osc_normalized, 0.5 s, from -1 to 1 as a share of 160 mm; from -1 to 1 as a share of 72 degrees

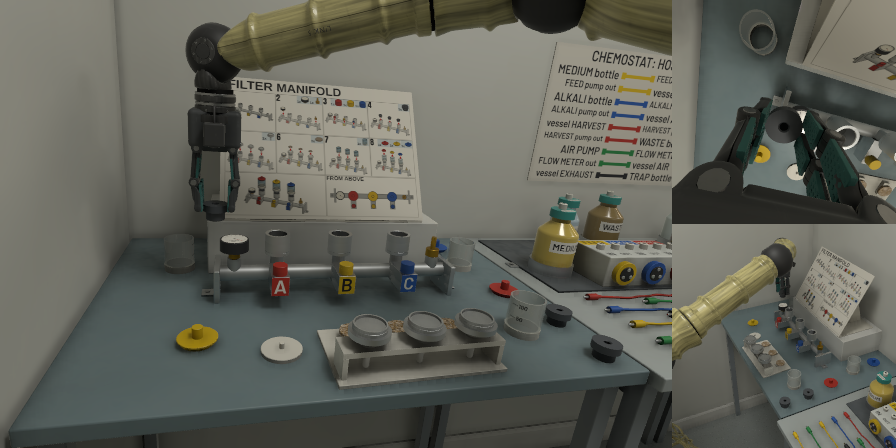R 917 74 173, 2 0 -100, -35 -94 0, 39. Camera 215 298 362, 79 -54 -29, -54 -84 8

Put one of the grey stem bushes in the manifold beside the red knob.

[-0.280, -0.537, 0.051, 0.000, 0.000, 0.000, 0.37]
